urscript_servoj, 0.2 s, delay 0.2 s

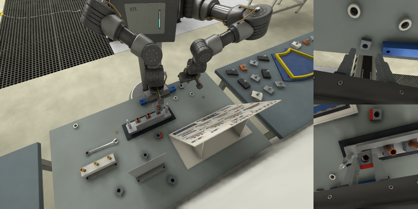R joints 112 -12 -124 73 -53 22 -24, 589 54 120, 16 7 -98, 41 -91 0, 27. L joints 105 35 -115 119 -67 22 7, 390 221 77, -33 -9 -94, 26 -97 0, 42. Torso joints 695. Base. Camera 961 40 741, -53 1 -85, 3 100 -1
servoj([1.9540, -0.2066, -2.1727, 1.2737, -0.9209, 0.3909, -0.4248]) # right
rq_move(192) # right
servoj([1.8250, 0.6027, -2.0147, 2.0733, -1.1685, 0.3904, 0.1286]) # left
rq_move(157) # left
set_torso([0.695])
set_base([0.000, 0.000, 0.0000])

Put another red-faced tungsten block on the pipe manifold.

servoj([1.9413, -0.2044, -2.1754, 1.2793, -0.9170, 0.3752, -0.4213]) # right
rq_move(255) # right
set_base([0.000, 0.000, 0.0001])
